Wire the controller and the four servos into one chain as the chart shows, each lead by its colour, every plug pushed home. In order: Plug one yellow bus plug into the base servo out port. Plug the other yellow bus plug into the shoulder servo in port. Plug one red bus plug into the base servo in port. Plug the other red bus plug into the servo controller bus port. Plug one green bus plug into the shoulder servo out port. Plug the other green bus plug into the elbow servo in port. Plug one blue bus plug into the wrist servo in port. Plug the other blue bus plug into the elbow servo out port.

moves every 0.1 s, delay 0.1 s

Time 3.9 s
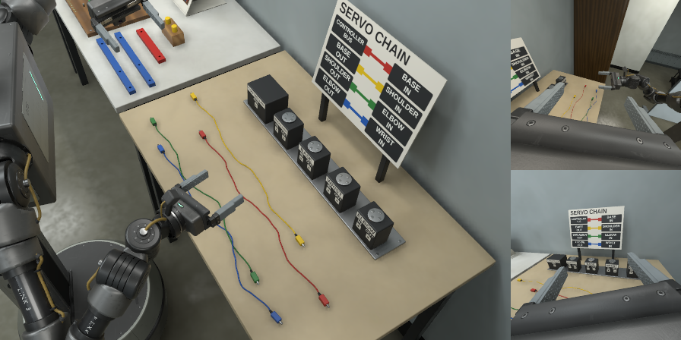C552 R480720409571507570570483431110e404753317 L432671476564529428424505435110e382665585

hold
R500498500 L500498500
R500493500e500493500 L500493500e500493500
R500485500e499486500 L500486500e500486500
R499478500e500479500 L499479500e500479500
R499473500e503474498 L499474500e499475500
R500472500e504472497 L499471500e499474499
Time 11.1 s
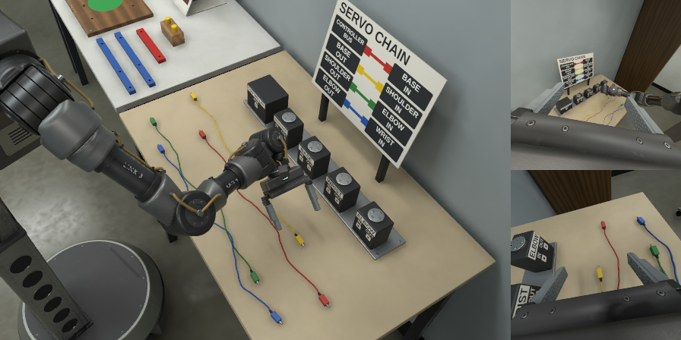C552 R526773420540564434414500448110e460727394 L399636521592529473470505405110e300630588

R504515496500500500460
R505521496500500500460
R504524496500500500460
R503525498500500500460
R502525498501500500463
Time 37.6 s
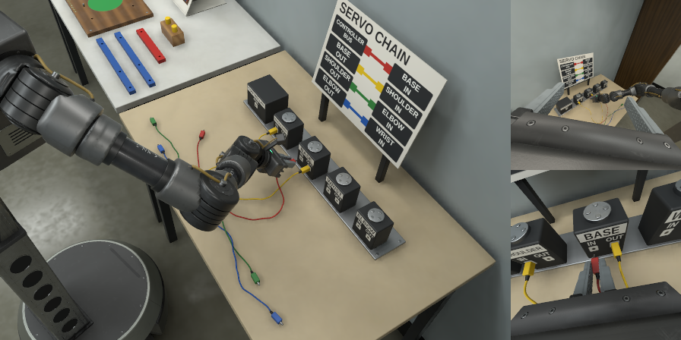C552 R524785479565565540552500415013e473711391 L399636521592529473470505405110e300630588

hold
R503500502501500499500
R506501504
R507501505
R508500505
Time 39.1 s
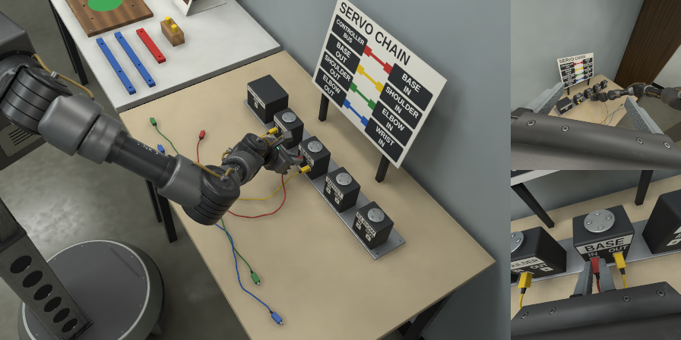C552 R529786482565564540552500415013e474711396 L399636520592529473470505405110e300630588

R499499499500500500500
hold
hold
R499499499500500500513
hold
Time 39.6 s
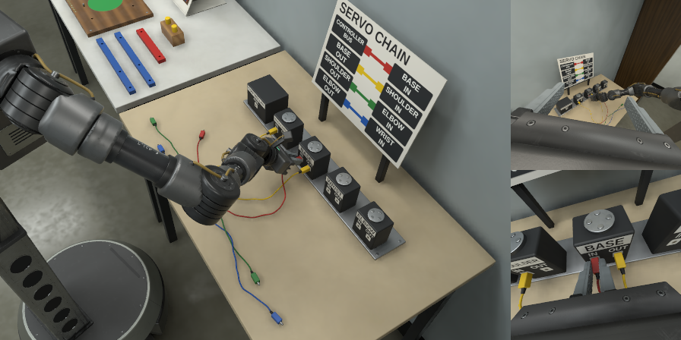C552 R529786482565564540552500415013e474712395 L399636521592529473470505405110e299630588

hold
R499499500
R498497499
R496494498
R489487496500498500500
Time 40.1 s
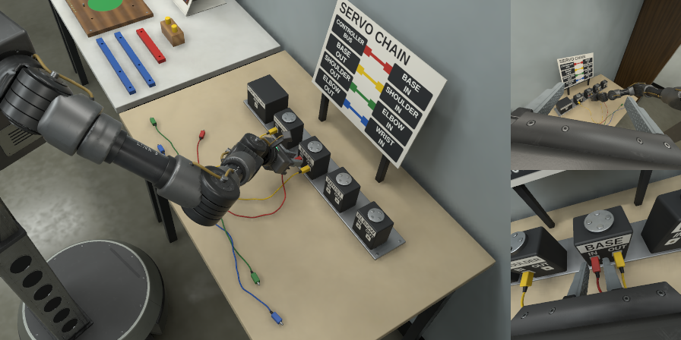C552 R528785481565564540552500415026e474711395 L399636521592529473470505405110e300630588

R479479495500495500500
R468476497500491500500
R456480504499487501500
R448487513499484501500
R445494520499482501500
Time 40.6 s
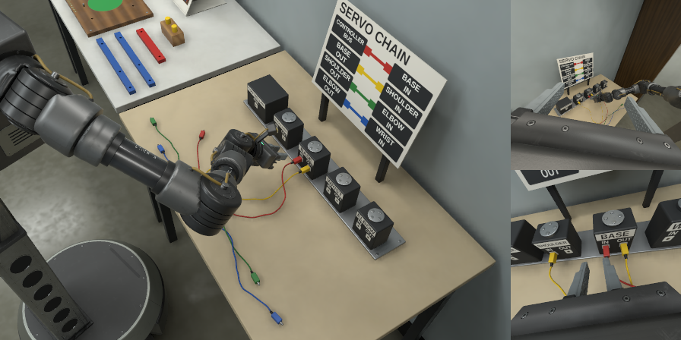C552 R513775481559565548563500423026e475706386 L399636520592529472470506405110e300630588

R446499524499482501500
R446502526499482501500
R448503527499483501500
R449505528499483501500
R449507530500483501500
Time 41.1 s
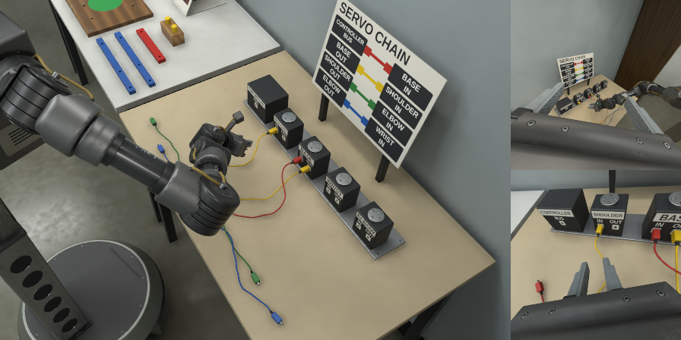C552 R487775493541567562583499445026e474708387 L399636521592529473470505405110e300630588

R449509531499483501500
R451511530499483501500
R452513531499483501500
R457516529499483501500
R463518525499482500500
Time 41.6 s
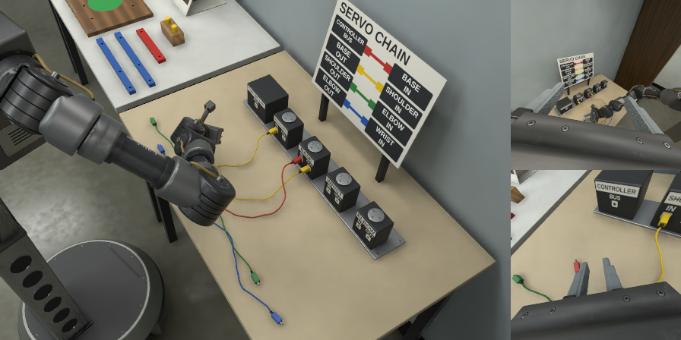C552 R462781507521568570596500471026e471716397 L399636521592529473470505405110e300630588

R475517518499484500500
R485514510499488500500
R494508505499493500500
R498504501
R499501500500499501500
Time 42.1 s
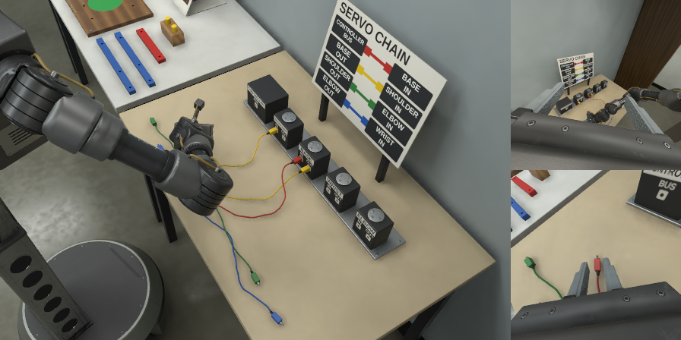C552 R452787514507569572600499492026e469719406 L399636521592529473470505405110e300630588

hold
hold
R502508506500507500500
R502516511500513500500e486516515
R500520510500512500500
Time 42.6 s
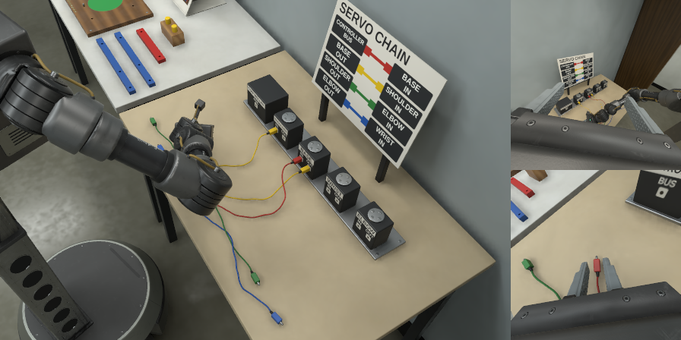C552 R453788515507569572599500490026e469720407 L399636521592529473470505405110e300630588

R500516504
R500512500
R501507499
R501503500
hold
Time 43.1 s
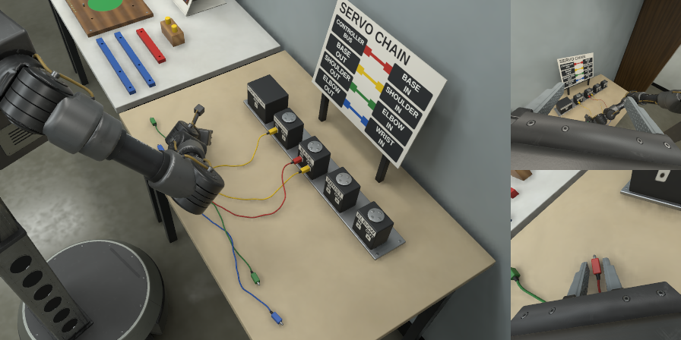C552 R453796517515569571598500479026e464725411 L399636521592529473470505405110e300630588

hold
hold
hold
R500500499500500500474
hold
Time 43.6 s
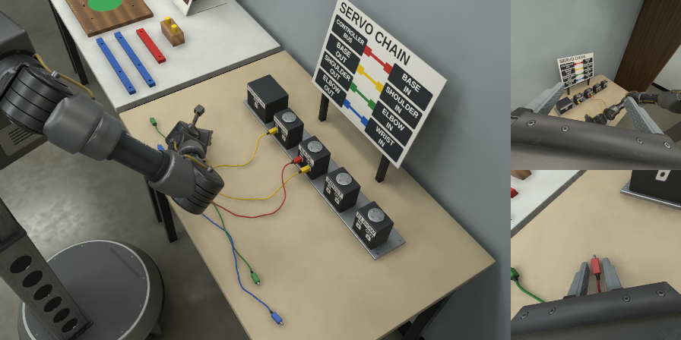C552 R453796517515569571598500479026e464725411 L399636521592529473470505405110e300630588

R500500500
hold
R500499500
R501495500500504500500
R502489500500508500500
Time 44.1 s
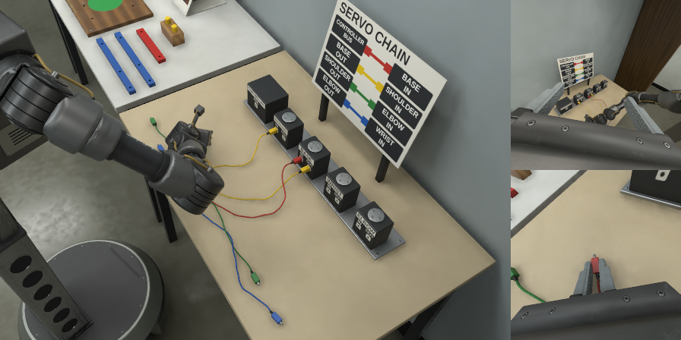C552 R453796517515569571598500479013e464725411 L399636521592529473470505405110e300630588

R506478502500513500500
R512470505500517500500
R522467512500519500500
R530469517500520500500
R539478523500520500500
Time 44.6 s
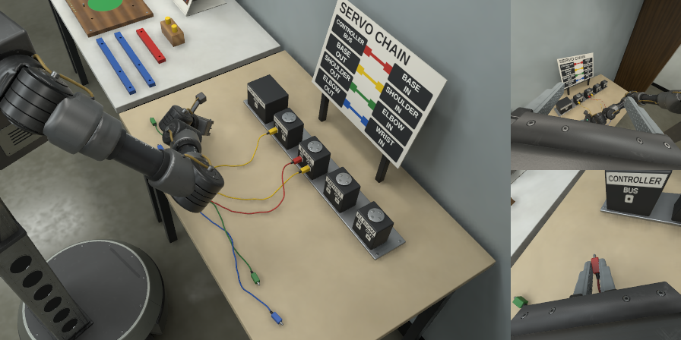C552 R459784520532569565589500455013e464725412 L399636520592529473470505405110e300630588

R543490524499520500500
R545503525499520500500
R543510522500519500500
R538514519500519499500
R533512515500519499500
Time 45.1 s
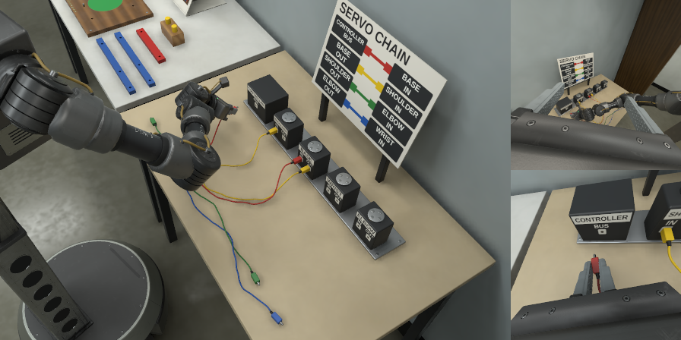C552 R480782532552570550569500428013e461726428 L399636521592529473470505405110e300630588

R522508510500516499500
R515504506500512500500
R507501502500506500500
hold
hold
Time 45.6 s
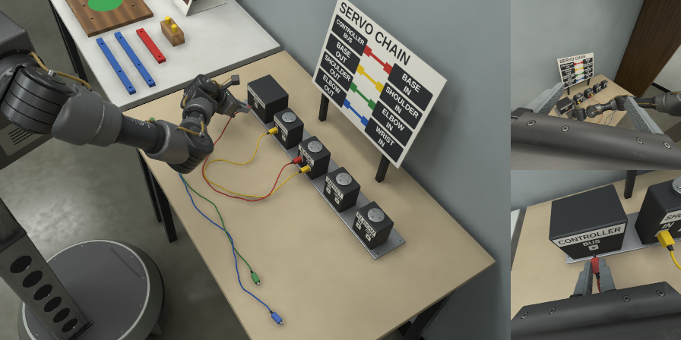C552 R489785536561570538553500415013e456726441 L399636521592529473470505405110e300630588

R500500500
hold
R501500502
R505501503500501500500
R508500504
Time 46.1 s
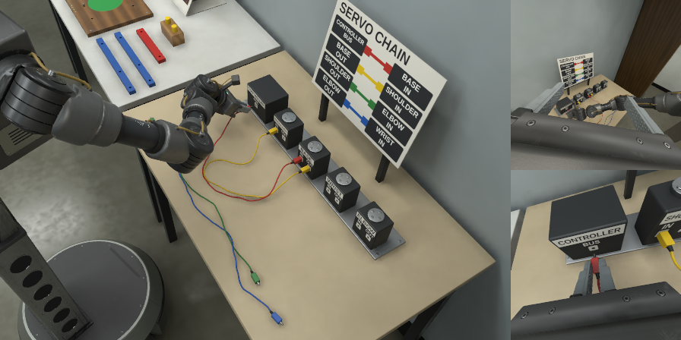C552 R489785536561570538553500415013e456726441 L399636521592529473470505405110e300630588

R508500504
R507500505
R508500505
R510500505
R512500506
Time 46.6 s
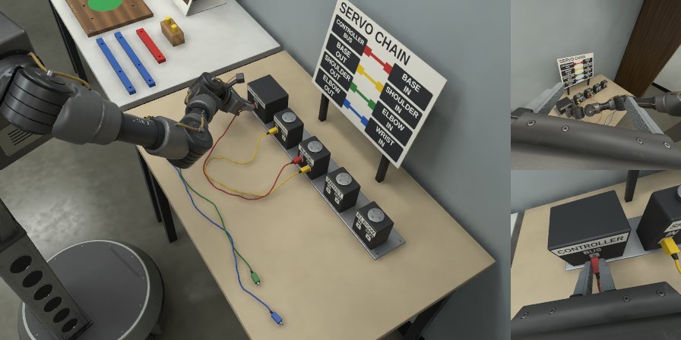C552 R492785539561570537552500415013e455725444 L399636520592529473470506405110e300630588

R512500507
hold
R506500503
R501500500
R499500499
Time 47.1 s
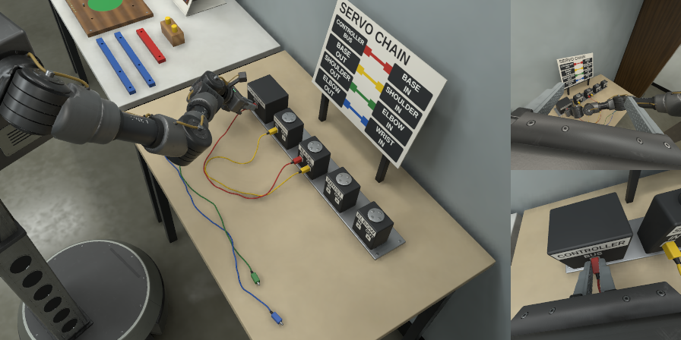C552 R494785539561570537552500415013e455724446 L398636520592529473470506405110e300630588

R498500499
hold
hold
hold
R499500499500500500513
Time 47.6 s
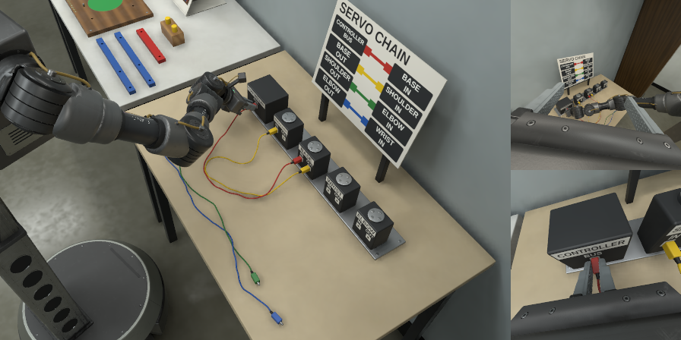C552 R494786539562569537552500415013e455724445 L399636521592529473470505405110e300630588

hold
hold
hold
R500499500
R498497499
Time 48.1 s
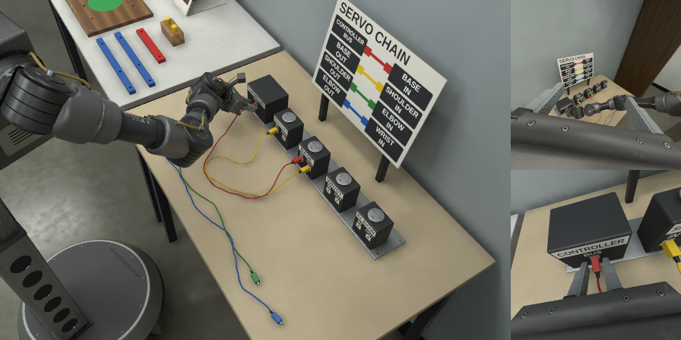C552 R493786539562569537552500415026e455724444 L399636521592529473470505405110e300630588

R496493498500499500500
R490487495500496500500
R484482493500492500500
R476481492500486500500e509503472
R470482492500482500500e508504470
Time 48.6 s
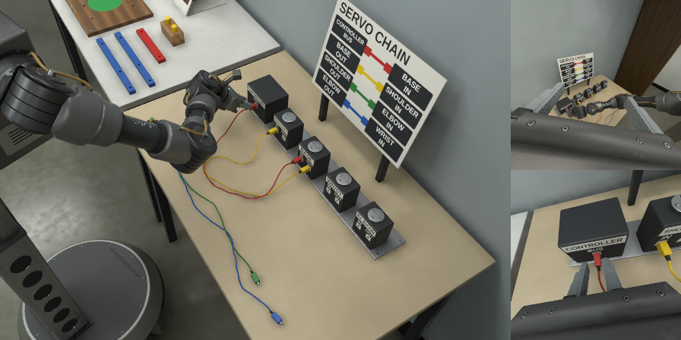C552 R489780537559569542558500419026e458724440 L399636521592529472470505405110e300630588

R464487493500480500500
R461491494500479500500
R459496495500479500500
R459498496500479500500
R457500497500479500500
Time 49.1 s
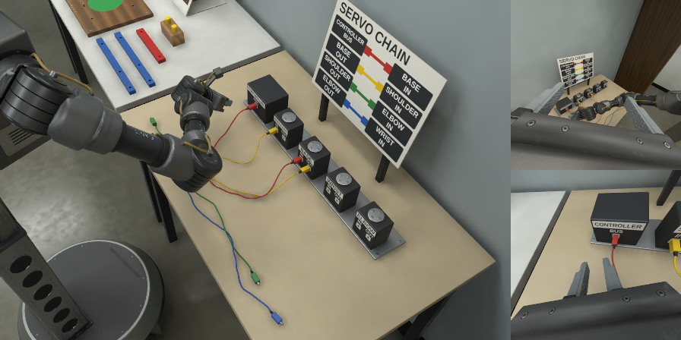C552 R470775534541569559582500443026e462725426 L399636521592529472470505405110e300630588

R458501497500479500500
R458503497500479501500
R459504497500479501500
R458504497500479500500
R458505497500479500500
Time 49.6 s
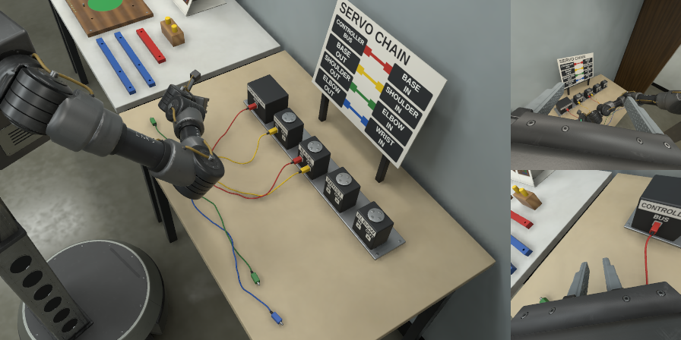C552 R449775532518569570597500476026e463725421 L399636521592529472470505405110e300630588

R458506497500479500500
R459507498500479501500
R459508498500479500500
R459510498499480500500
R459512498499479500500
